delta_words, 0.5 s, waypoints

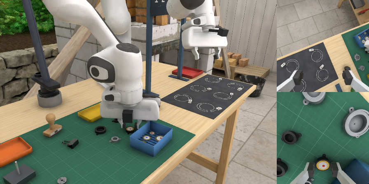R -29 430 693, 1 100 7, 99 0 -11, 33. L 270 230 876, 11 89 -44, -90 -10 -43, 80. Camera 453, 0 40 92, 100 0 0

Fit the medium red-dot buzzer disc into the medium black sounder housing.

R up 18 open 7 L right 0
